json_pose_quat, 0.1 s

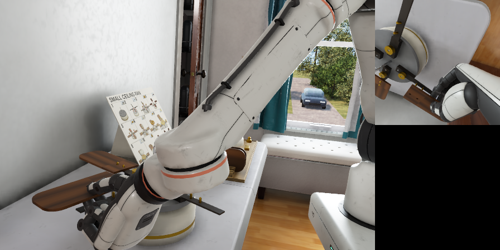R 660 162 147, 82 -57 -6, -5 3 -100, 0, tips 21 55 176, 33 76 178, 9 77 177, -14 61 79, -31 60 72. Base. Camera 439 728 432, 9 -97 -23, -99 -10 5
{"arm": {"position": [0.660, 0.162, 0.147], "rotation": [0.316, -0.339, 0.644, -0.608], "gripper": 0.000, "thumb": [0.021, 0.055, 0.176], "index": [0.033, 0.076, 0.178], "middle": [0.009, 0.077, 0.177], "ring": [-0.014, 0.061, 0.079], "little": [-0.031, 0.060, 0.072]}, "base": [0.000, 0.000, 0.000]}

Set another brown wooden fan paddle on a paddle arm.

{"arm": {"position": [0.659, 0.160, 0.148], "thumb": [0.022, 0.072, 0.170], "index": [0.032, 0.068, 0.175], "middle": [0.008, 0.069, 0.174], "little": [-0.030, 0.059, 0.072]}}
